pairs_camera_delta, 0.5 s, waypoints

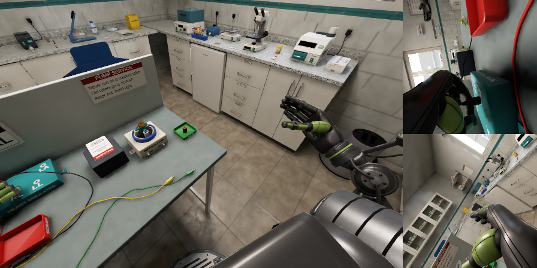R 232 -62 412, -91 -40 14, 39 -68 62, 96, tips 15 -12 123, 21 106 124, 4 106 125, -13 107 122, -28 104 102. L -636 181 520, -6 -23 97, -99 16 -2, 1, tips 16 -35 106, 18 -57 109, 7 -45 63, -11 -43 56, -22 -41 51. Base. Camera 556, 0 -70 -71

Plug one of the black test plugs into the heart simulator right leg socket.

R: position x=-3 y=-1 z=+0 | L: position x=+2 y=-2 z=-2 rotation rx=-0.5 ry=-0.4 rz=+0.5 grip=-1 thumb thumb_x=+1 thumb_y=-7 thumb_z=-3 index index_x=+2 index_y=+8 index_z=-4 middle middle_x=+0 middle_y=+0 middle_z=+1 ring ring_x=+0 ring_y=+0 ring_z=+0 little little_x=+1 little_y=+1 little_z=+1
